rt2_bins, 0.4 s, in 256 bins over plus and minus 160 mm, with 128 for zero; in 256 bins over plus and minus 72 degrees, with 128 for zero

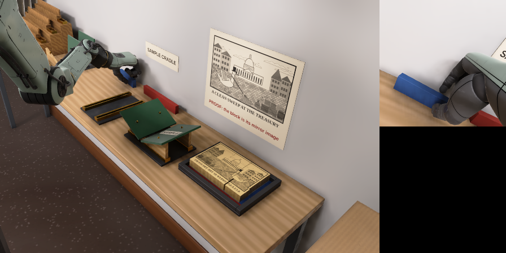R 804 87 36, 38 -6 -92, 76 -54 35, 14, tips 20 32 149, 20 80 150, 8 52 89, -14 48 80. Base. Camera -346 -540 646, 80 25 -55, 32 -95 5

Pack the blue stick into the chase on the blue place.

0 128 128 124 128 128 128 245 128 133 128 129 121 128 128 128 128 128 128 128 128 128 128
